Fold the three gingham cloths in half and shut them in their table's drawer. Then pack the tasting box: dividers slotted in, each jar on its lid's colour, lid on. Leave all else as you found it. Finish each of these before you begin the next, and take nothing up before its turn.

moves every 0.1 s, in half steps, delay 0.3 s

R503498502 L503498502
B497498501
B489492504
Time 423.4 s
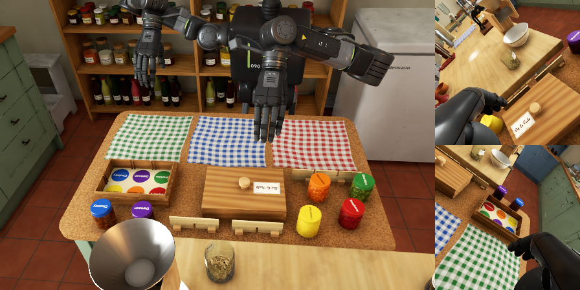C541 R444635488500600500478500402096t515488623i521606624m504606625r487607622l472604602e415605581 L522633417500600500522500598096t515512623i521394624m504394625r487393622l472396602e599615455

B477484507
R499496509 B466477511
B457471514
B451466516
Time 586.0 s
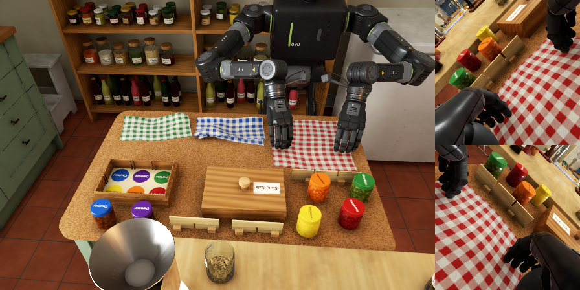C541 R545680455500600497513497401056t515512624i521582626m504582626r487582622l472585609e486653534 L590680449499600497538503592056t515489624i521418625m504418625r487417622l472415609e668650511

R499506502 L499504502
R499504502 L499506502
R501504503 L500506500
R501506503
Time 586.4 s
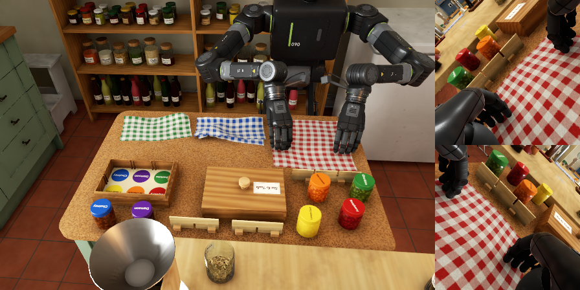C541 R545681455500600497513497401056t515512624i521582626m504582626r487582622l472585609e486654534 L590681449499600497538503592056t515489624i521418625m504418625r487417622l472415609e668650511

R502498501 L502498501
Lt501499501
R500498500
hold
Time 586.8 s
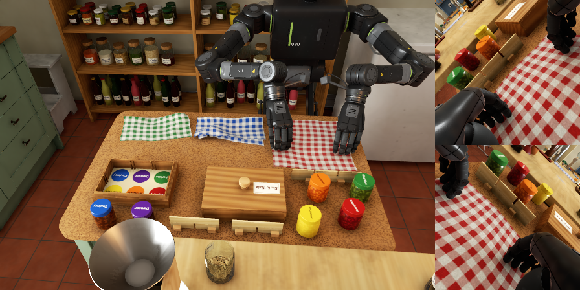C541 R545681455500600497513497401055t515512624i521582626m504582626r487582622l472585609e486654534 L590681449499600497538503592057t514489624i521418625m504418625r487417622l472415609e668651511

Lt501498500
hold
R501500503
R501502503 L501504503t501499500
R501504503
R501506503t500499501 L499506502
R500506500 L500506500
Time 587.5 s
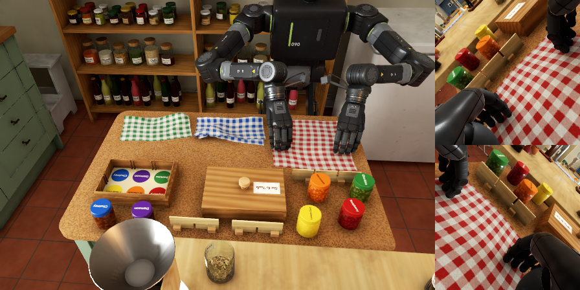C541 R545681455500600497513497401056t515512624i521582626m504582626r487582622l472585609e486654534 L590681449499600497538503592056t515489625i521418625m504418625r487417622l472415609e668651511

R500508500 L500508500t502499500
hold
hold
Rt501500500i500499500m500499500r500497500l500496500 Lt501498500i500501500m500501500r500504500l500505500
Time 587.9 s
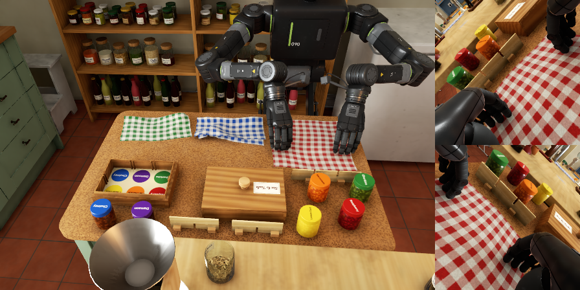C541 R545681455500600497513497401055t515512625i521582626m504582626r487582622l472585609e486654534 L590681449499600497538503592056t514489625i521418625m504418625r487417622l472415609e668651511

Rt501506499i500496499m500498499r500494500l500493500 Lt501492500i500504500m500502500r500506500l500506500
Rt500503500i500497500m500497500r500498500l500498500 Lt501485499i499508500m500504500
Rt501509499i500496500m500497500r500496500l500497500 Lt502475496i499512499m500507499l500502500
R500506500t500502500i500500501m500499500r500501500l500502500 L500506500t502473495i500512498m500507499r500503500l500502500
Rt501508500i500496500m500498500r500496500l500496500 Lt501502500i500495500m500499500r500497500l500497500
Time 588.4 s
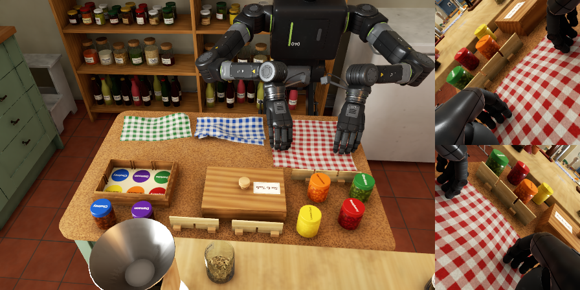C541 R545681455500600497513497401053t515512624i521579625m504581625r487578622l472580610e487654534 L590681449499600498538503592054t514488624i521420625m504419625r487422622l472420610e667651511

R500508500t500501500i500499500m500499500r500500499l500500499 Lt500512502i500493501m500498501r500498500l500499500
Rt501508500i500496500m500498500r500495500l500495500 Lt500519503i500490501m500497501
R499506502t500502500i500499500m500499500r500501500l500501500 L501504503t500518502
Rt501508500i500496500m500498500r500496500l500495500 L502506504t500518501i500499500
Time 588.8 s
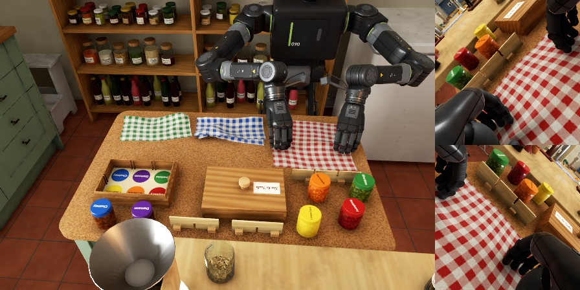C541 R545681455500600498513498401050t515512625i521577626m504578625r487577622l472579610e487654534 L590682449499600497538503592030t516471622i521427624m504424625r487422622l472420610e667651511

Rt500503500i500501500r500502500l500502500 L502508504t500515501i500503500m500502500r500502500l500501500
Rt500504500i500498500r500499500l500499500 Lt500514501
Rt500512499i500495499m500498500r500495500l500496500 Lt500503501i500504500m500503500r500503500l500503500
Rt500506500i499500500r500499500l501500500 Lt500497500i500502500m500501500r500505500l500505500
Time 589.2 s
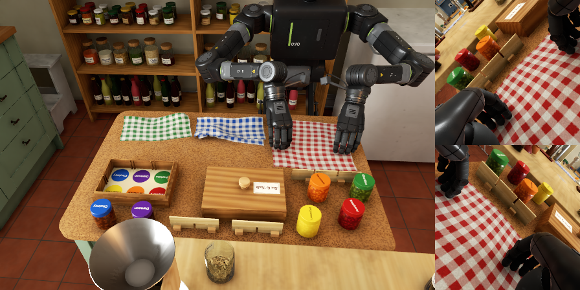C541 R545681455500600498513498401048t515513625i521573626m504576625r487574622l472575609e487654534 L590681449499600497538504592043t515480624i521421625m504422625r487422622l472420609e667651511

Ri500498500m500499500r500499500l500499500 L502510504t501489499i500505500m500502500r500505500
Rt501514498i500495499m500497499r500496500l500496500 Lt501484497i500508499m500504499r500504500l501504500
R501508498t500506500i500498500m500499500r500498500l500497500 Lm500505499r500503500
Rt501515498i500495499m500497499r500496500l500496500 Lt500503501i500498500m500501500r500498500l500499500
